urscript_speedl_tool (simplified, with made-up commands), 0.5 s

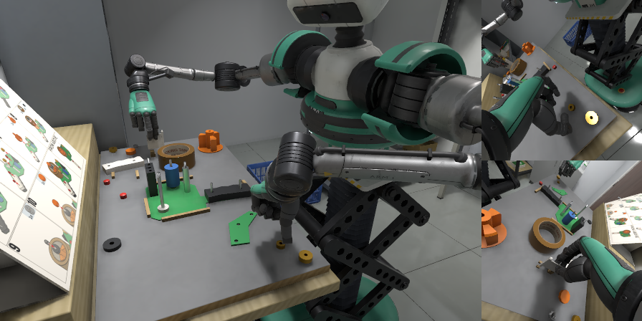R -278 352 916, 1 100 0, 36 -1 -93, 0, tips 15 40 124, 24 52 126, 6 52 125, -10 40 63, -21 39 57. L 73 379 483, -1 100 0, 11 0 -99, 25, tips 16 -19 107, 16 -75 108, 6 -43 75, -10 -40 66, -21 -39 60. Base. Camera 440, 0 43 90, 100 1 0

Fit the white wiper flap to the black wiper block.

right: speedl(in_tool([-0.001, 0.008, -0.215, 0.00, 0.00, 0.00]), a=5)
right: rq_move(255)
right: set_thumb([0.000, 0.000, 0.000])
right: set_index([0.000, 0.000, 0.000])
right: set_middle([0.000, 0.000, 0.000])
right: set_ring([0.000, 0.002, -0.008])
right: set_little([-0.001, 0.000, -0.005])
left: speedl(in_tool([0.000, 0.000, 0.000, 0.00, 0.00, 0.00]), a=5)
left: rq_move(188)
left: set_thumb([0.000, 0.000, 0.000])
left: set_index([0.000, 0.000, 0.000])
left: set_middle([0.000, 0.000, 0.000])
left: set_ring([0.000, 0.000, 0.000])
left: set_little([0.000, 0.000, 0.000])
set_base([0.000, 0.000, 0.000])
